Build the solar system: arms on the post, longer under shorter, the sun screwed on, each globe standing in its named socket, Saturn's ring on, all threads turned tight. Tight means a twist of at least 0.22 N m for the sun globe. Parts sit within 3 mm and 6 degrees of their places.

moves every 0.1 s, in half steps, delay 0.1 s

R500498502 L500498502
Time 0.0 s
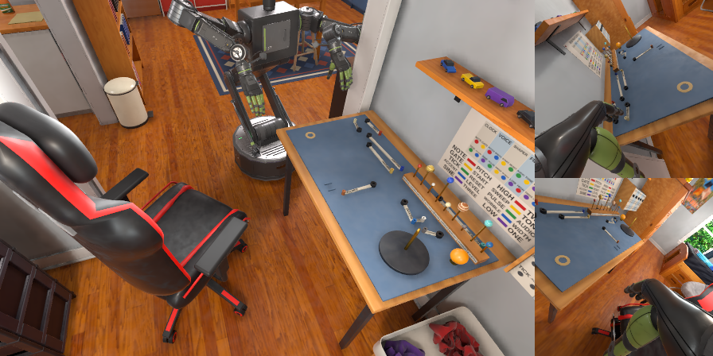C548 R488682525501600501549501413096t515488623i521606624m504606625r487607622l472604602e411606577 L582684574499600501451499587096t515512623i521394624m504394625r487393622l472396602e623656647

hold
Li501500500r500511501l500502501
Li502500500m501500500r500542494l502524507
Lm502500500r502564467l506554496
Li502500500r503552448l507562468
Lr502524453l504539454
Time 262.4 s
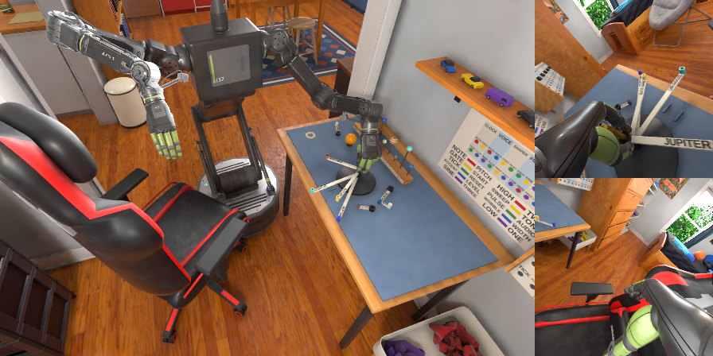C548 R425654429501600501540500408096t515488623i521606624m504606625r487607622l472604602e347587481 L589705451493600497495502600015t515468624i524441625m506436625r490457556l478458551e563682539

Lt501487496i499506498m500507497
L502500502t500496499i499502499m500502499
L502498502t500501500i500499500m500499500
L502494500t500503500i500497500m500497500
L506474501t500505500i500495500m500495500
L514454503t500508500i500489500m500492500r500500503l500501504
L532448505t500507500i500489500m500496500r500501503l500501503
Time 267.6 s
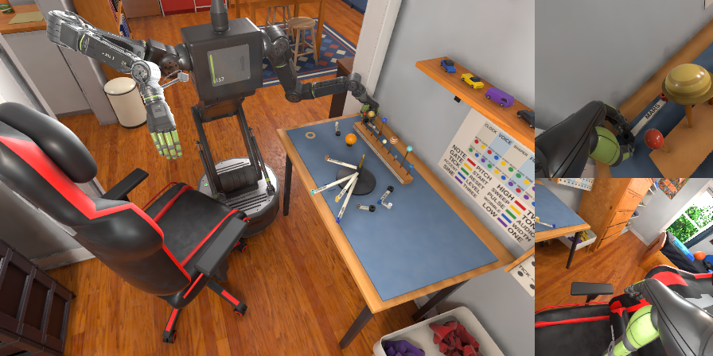C548 R425654429500600501540500408096t515488623i521606624m504606625r487607622l472604602e347587481 L624721551500600493400500491019t515470625i524436626m506436625r490460566l478461560e534699580

Lt500501500i500499500m500505500
Lt500493498i499503499m500501499r500500499l500500499
Lt501485496i499506498m500502498r500500497l501500497
Lt501487497
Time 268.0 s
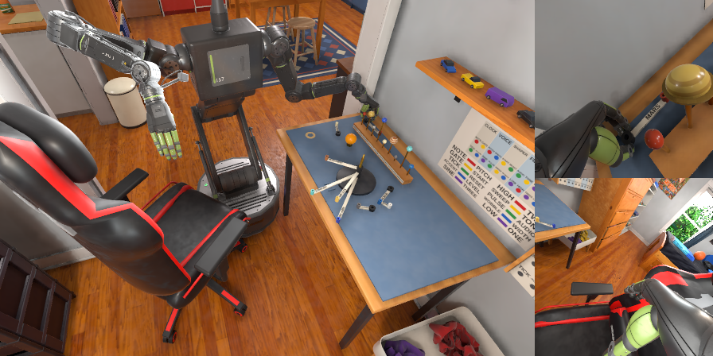C548 R425654429500600501540500408096t515488623i521606624m504606625r487607622l472604602e347587481 L624721551500600493400500491017t515469624i524437625m506437625r490460565l478461559e534699580

L500484500m500504498r500500497
L500456500t501489497i499507498m500505498r500500497l501500497
L501428496500502500500
L504410491500506500500r500500497
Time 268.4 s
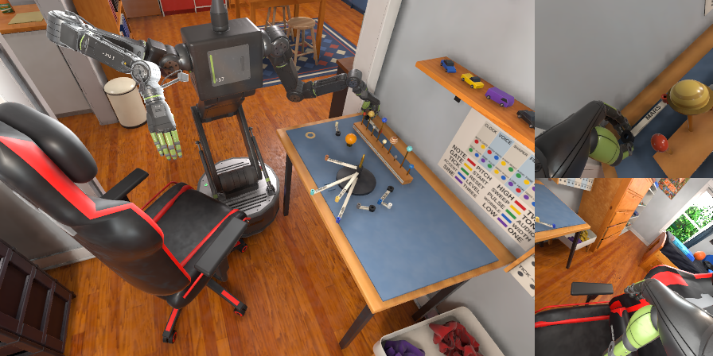C548 R425654429500600501540500408096t515488623i521606624m504606625r487607622l472604602e347587481 L624713551501600493400500491017t515468624i524437625m507437625r490460561l479461555e537697580

L506402481500510500500t502489497r500500497l500500498
L509402469500514500500
L514406456502518500500r500499497l500500498
L517412442502522500500
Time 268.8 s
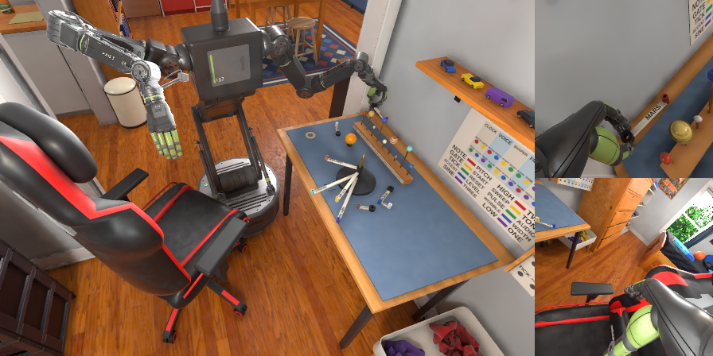C548 R425654429500600500540500408096t515488623i521606624m504606625r487607622l472604602e347587481 L626692544500600493400500502017t515469624i524437625m507437625r491460558l479461553e551690578

L516422430500526500500
L512432419500528500500r499499499l500499499
L508442412500528500500t501488496m499505498
L505450405500530500500t502487496i499508498r499499499e552452471
